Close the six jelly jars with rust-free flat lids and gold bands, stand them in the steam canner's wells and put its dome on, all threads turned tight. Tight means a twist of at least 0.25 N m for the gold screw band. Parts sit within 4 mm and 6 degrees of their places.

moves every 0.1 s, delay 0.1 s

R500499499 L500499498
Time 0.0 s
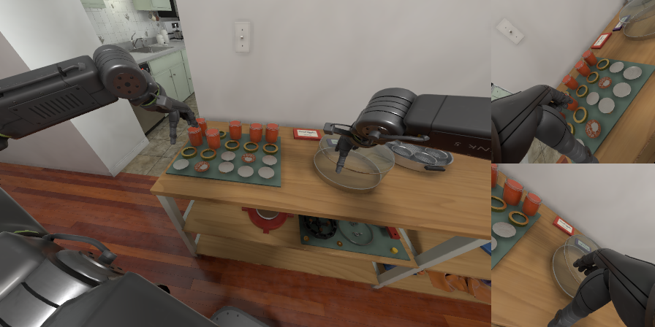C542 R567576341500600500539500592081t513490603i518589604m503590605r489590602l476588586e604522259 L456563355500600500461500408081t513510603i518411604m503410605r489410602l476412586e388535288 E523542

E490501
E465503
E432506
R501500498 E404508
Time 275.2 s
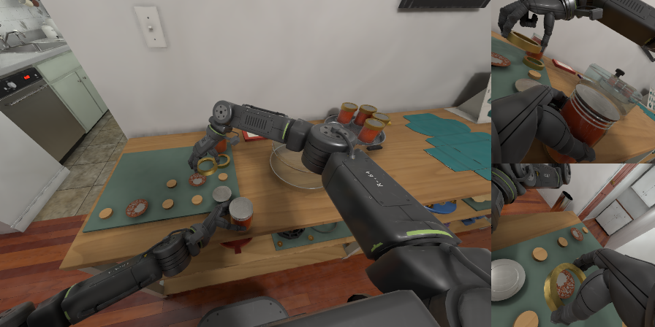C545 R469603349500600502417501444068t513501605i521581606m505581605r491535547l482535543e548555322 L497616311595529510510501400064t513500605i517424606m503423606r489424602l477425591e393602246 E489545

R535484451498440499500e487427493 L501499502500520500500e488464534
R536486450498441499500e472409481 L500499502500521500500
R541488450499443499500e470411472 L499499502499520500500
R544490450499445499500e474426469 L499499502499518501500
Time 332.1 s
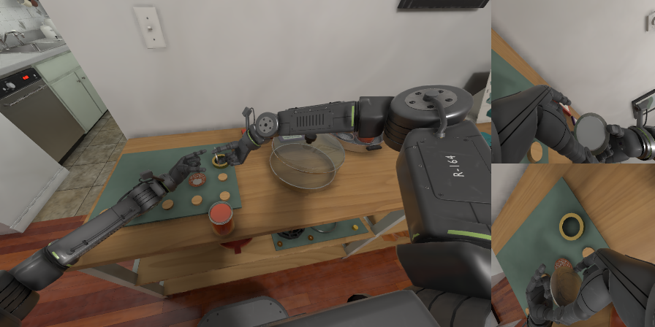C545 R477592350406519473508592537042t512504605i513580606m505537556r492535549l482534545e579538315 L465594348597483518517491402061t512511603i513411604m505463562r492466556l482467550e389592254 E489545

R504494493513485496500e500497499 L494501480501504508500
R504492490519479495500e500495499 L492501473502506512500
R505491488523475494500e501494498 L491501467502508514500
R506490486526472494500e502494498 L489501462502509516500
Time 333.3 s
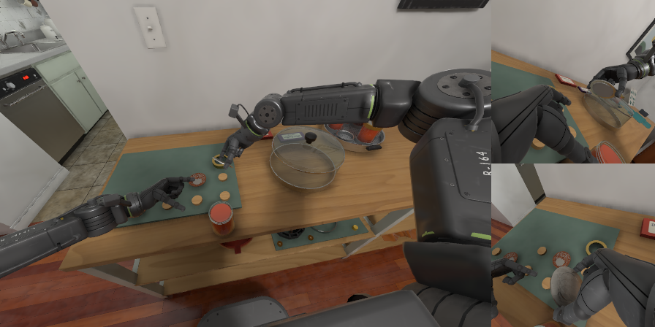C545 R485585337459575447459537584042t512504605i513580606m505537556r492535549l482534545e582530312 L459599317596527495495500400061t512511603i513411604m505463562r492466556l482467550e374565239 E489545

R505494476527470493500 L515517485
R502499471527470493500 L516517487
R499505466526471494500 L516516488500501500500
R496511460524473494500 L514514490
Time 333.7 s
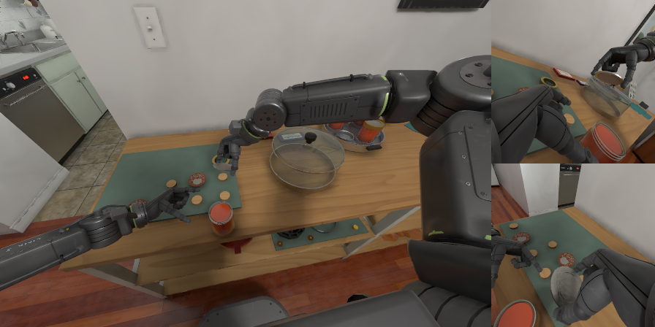C545 R486585328485594468430513570042t512504605i513580606m505537556r492535549l482534545e582525310 L465605311595529494494500400061t512511603i513411604m505463562r492466556l482467550e375570238 E489545

R494516455523474494500e488487500 L512511491
R493520455520477495500e483489502 L509508493
R493522459517480496500 L506505495
R495522468513485497500
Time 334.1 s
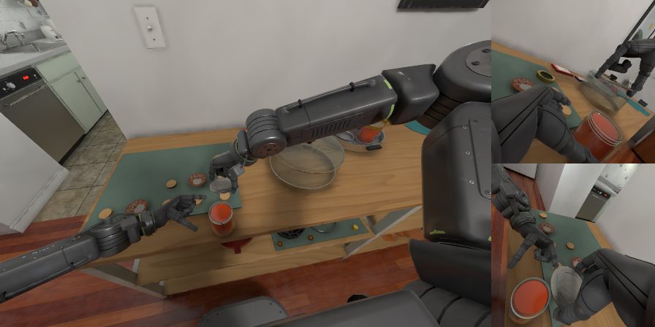C545 R485590315496599489414503551042t512504605i513580606m505537556r492535549l482534545e577522311 L468608309596529494493500400061t512511603i513411604m505463562r492466556l482467550e376574238 E489545

R497521476510489498500 L502501499
R498518486506493499500
R499515492
R500511497
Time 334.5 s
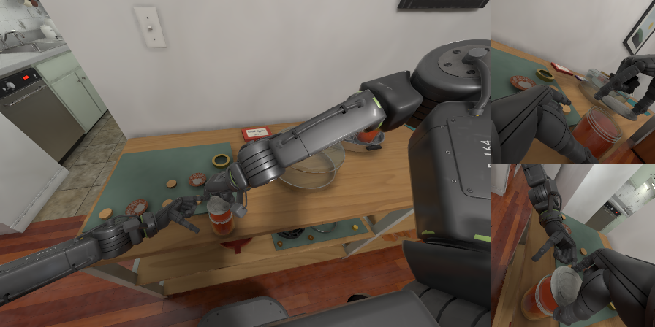C545 R484598308500600500408500540042t512504605i513580606m505537556r492535549l482534545e573524313 L468609309595529494493500400061t512511603i513411604m505463562r492466556l482467550e376574238 E489545

R501507498
R501504499
hold
hold
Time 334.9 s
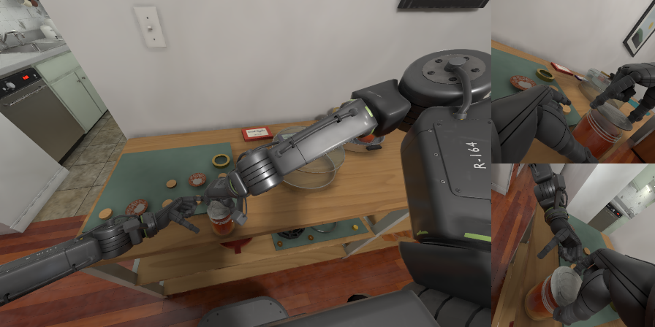C545 R484600308500600500408500540042t512504605i513580606m505537556r492535549l482534545e573526314 L468609309595529494493500400061t512511603i513411604m505463562r492466556l482467550e376574238 E489545

hold
R501501499502500502500
R501503499504500504500
R502507498505500506500
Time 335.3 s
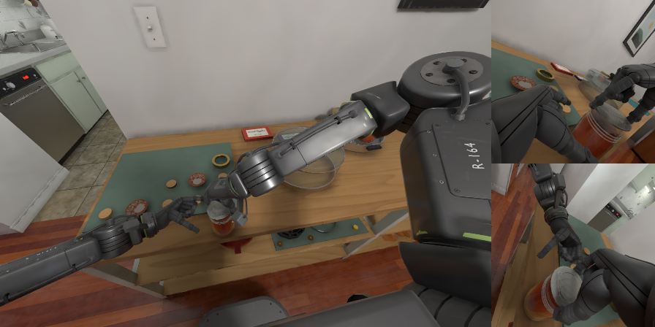C545 R484600308498600502408497540042t512504605i513580606m505537556r492535549l482534545e574528314 L468609309595529494493500400061t512511603i513411604m505463562r492466556l482467550e376574238 E489545

R502508498506500506500
R501507499504500505500
R501505499e500507501
Re500503501
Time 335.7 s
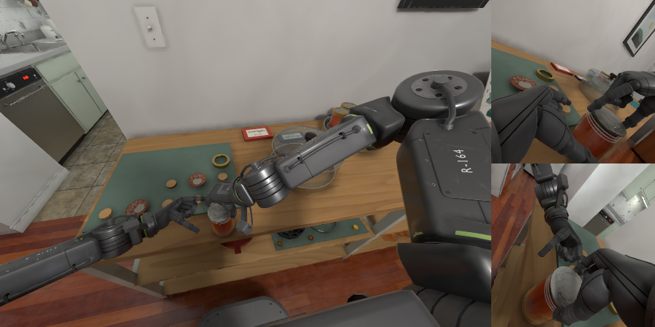C545 R483603308492599507409490539042t512504605i513579606m505537556r492535549l482534545e576533315 L468609309595529494493500400061t512511603i513411604m505463562r492466556l482467550e376574238 E489545

hold
hold
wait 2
Lm500500501
Li501500500m500499510r500501504l500501501
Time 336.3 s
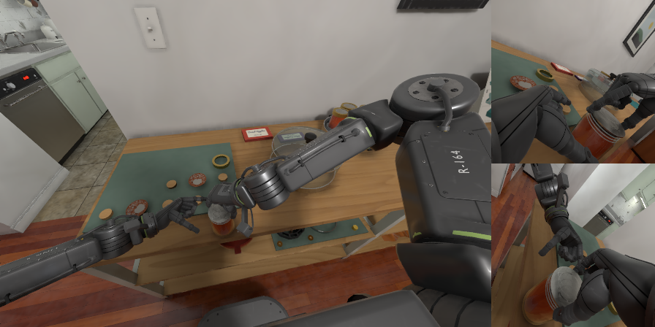C545 R484604308492599507409490539042t512504605i513579606m505537556r492535549l482534545e576534316 L468609309595529494493500400061t512511603i513411604m505463562r492466556l482467550e376574238 E489545

Li503500500m499491527r499499521l501503511
Li504499500m498468539r497477542l499493532
Li504499500m499450533r498449542l496465540
Lm499461517r499449526l493444525
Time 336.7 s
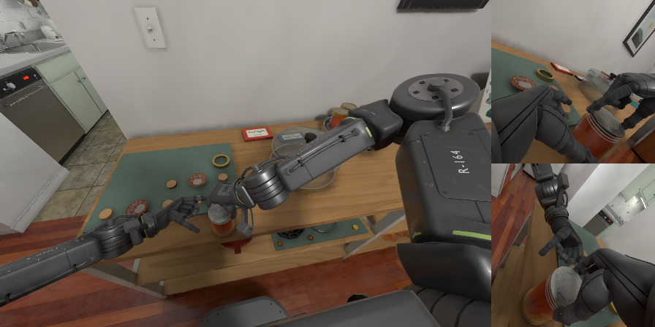C545 R484604308492599507409490539042t512504605i513579606m505537556r492535549l482534545e576534316 L468609309595529494493500400069t512511603i516411604m504448596r491460587l483468571e376574238 E489545

Lm500476502r500467507l493453506
Lm500489499r500486499l498476495
Lr500492499l500492496
Rt500503500i500497500 Ll501497499
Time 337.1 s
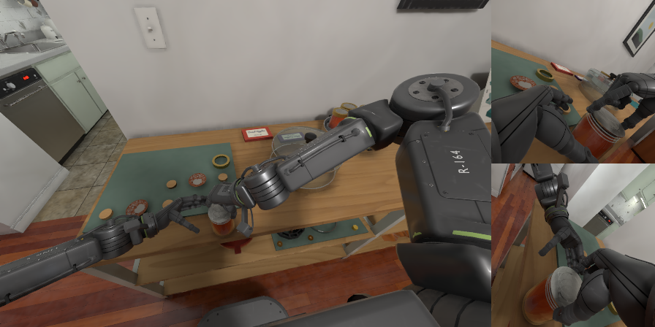C545 R484604308492599507409490539042t512504605i513579606m505537556r492535549l482534545e576534316 L468609309595529494493500400081t512511603i518411604m503413605r490415603l476416588e376574238 E489545

Rt500499500i500499500
Ri500501500 Ll500499499
Rt500498500i500502500 Ll500499499
Rt500498500i500502500
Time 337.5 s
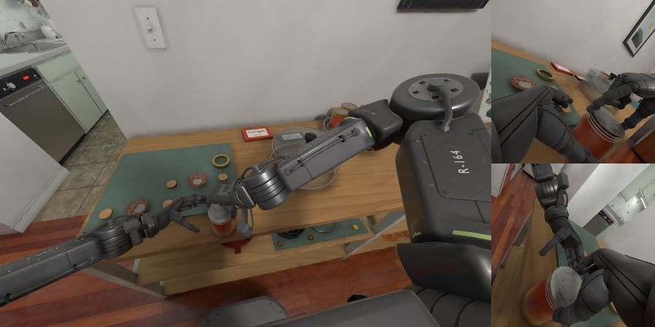C545 R484604308492599507409490539044t512502604i513581606m505537556r492535549l482534545e576534316 L468609309595529494493500400081t512511603i518411604m503410605r490410602l477414587e376574238 E489545

Rt500497500i500502499
Rt500489499i500505499m500500502r500500502l500500501
Ri500505498m500500504r500498503l500500502
Rt500492499i500507498m500500505l500500503
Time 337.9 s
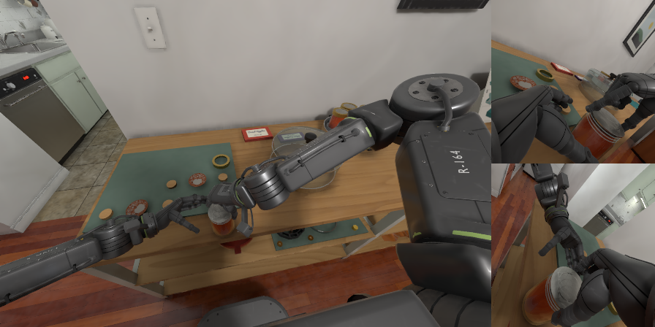C545 R484604308492599507409490539052t512495604i513582606m505537557r492535550l482534545e576534316 L468609309595529494493500400081t512511603i518411604m503410605r490410602l477415587e376574238 E489545

Rm500500504r500498503
Rr500500502
Rr500500502l500500501
Ri500501500m500500501r500501502l501499502
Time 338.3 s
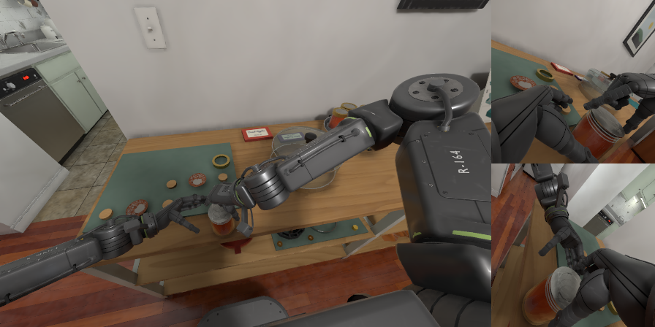C545 R484604308492599507409490539059t512490603i512588604m505537562r492534555l483533550e576534316 L468609309595529494493500400081t512511603i518411604m503410605r490410602l477415587e376574238 E489545

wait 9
L502500499
L504501499
R500498500 L509504499
R500495502 L514507498
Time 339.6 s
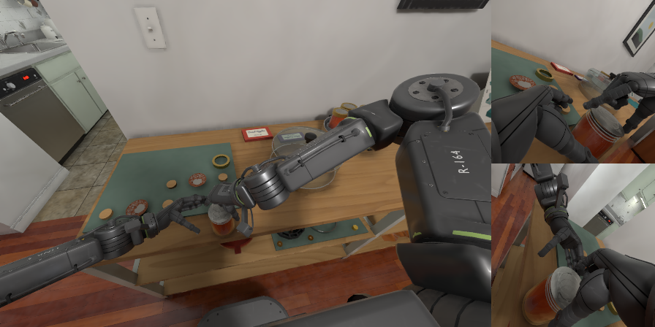C545 R484604308492599507409490539059t512490603i512588604m505537562r492534555l483533550e576534316 L469610309595529494493500400081t512511603i518411604m503410605r490410602l477415587e376575239 E489545

R499492510500499500500 L519510498
R498490521500498499500 L523511498
R496492536499495498500 L525512498
R494495551499493498500 L524511498
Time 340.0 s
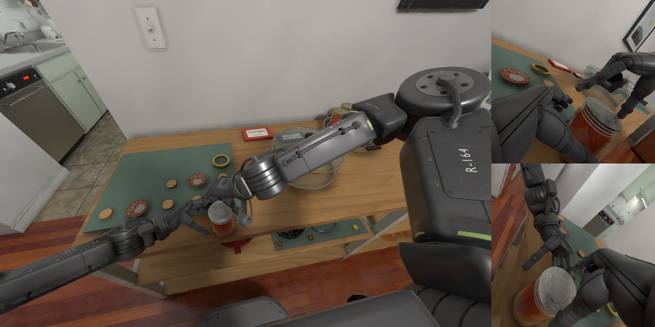C545 R483601314493600506408491537059t512490603i512588604m505537562r492534555l483533550e576530314 L476614309595529494493500400081t512511603i518411604m503410605r490410602l477415587e379582242 E489545

R492498564499492498500e485487500 L520510498
R491502572499491498500e485508507 L514507498
R490506576499489498500e485531514 L509504498
R490510577499488498500
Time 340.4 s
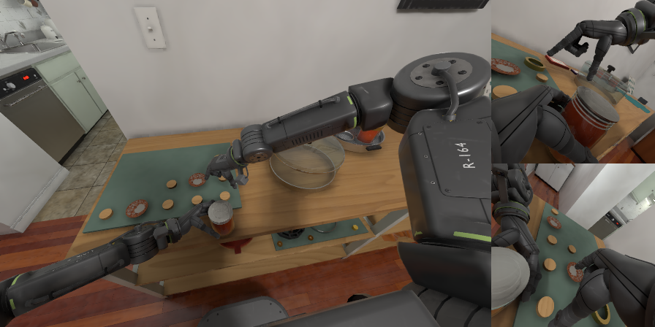C545 R479602338496600503404495527059t512490603i513588604m505537562r492534555l483533550e571530316 L482616308595529494493500400081t512511603i518411604m503410605r490410602l477415587e382587243 E489545

R491514576499488498500
R491517574499488498500 L501500499
R492519568499490498500
R493521559499491498500e445542505
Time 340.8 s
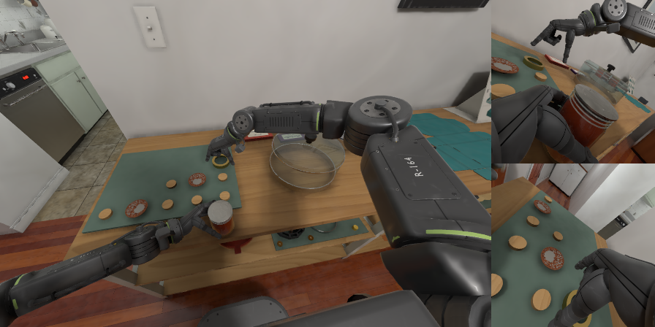C545 R476606364499600501401499513059t512490603i512588604m505537562r492534555l483533550e559549321 L482617308595529494494500400081t512511603i518411604m503410605r490410602l477415587e382587243 E489545

R495519544500494499500e447531502
R497516530500496499500
R498510517
R500507507
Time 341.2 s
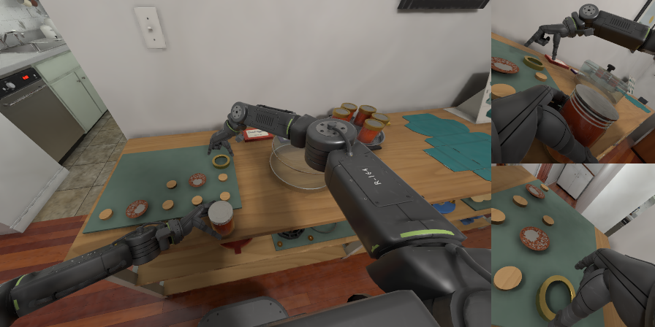C545 R474613377500600499400500507059t512490603i513588604m505537562r492534555l483533550e544558321 L482617308595529494493500400081t512511603i518411604m503410605r490410602l477415587e383588243 E489545

R500503501501499500500
hold
hold
hold
hold
